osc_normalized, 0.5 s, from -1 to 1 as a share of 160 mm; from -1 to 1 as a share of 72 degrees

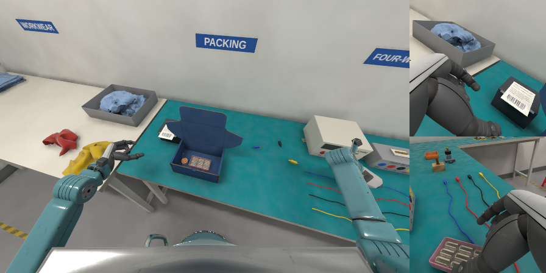R 368 -645 73, 39 -57 -73, -83 -56 0, 50, tips 16 2 125, 15 91 126, 6 44 74. L 450 279 152, 55 -65 -53, -76 -64 1, 39, tips 15 -9 124, 16 -84 125, 6 -43 75. Base. Head 0 50. Camera 132 0 615, 64 0 -77, 0 -100 0

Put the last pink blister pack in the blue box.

[0.051, -0.078, -0.203, 0.000, 0.000, 0.000, -0.05, 0.000, 0.000, 0.000, 0.000, 0.000, 0.000, 0.000, 0.000, 0.000, 0.000, 0.000, 0.000, 0.000, 0.000, 0.000, 0.18, 0.000, 0.000, 0.000, 0.000, 0.000, 0.000, 0.000, 0.000, 0.000, 0.000, 0.000, 0.000, 0.000, 0.000]
